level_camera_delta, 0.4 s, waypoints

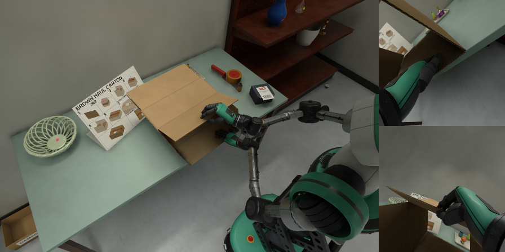R 68 775 632, -81 55 19, -44 -80 40, 0, tips 15 37 123, 22 50 125, 5 51 124, -12 51 120, -27 49 109. L 244 1130 714, -10 99 12, 61 15 -78, 29, tips 56 -104 74, 27 -142 99, -4 -153 101, -17 -144 99, -40 -123 85. Base. Camera 1104, 0 80 60, 100 -1 0

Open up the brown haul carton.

R542493534499499499500t505530486i497480490m500497499r501495498l500500500 L506509500495502496485t500500500i501500499m515511512r501500500l500499499 B500500500
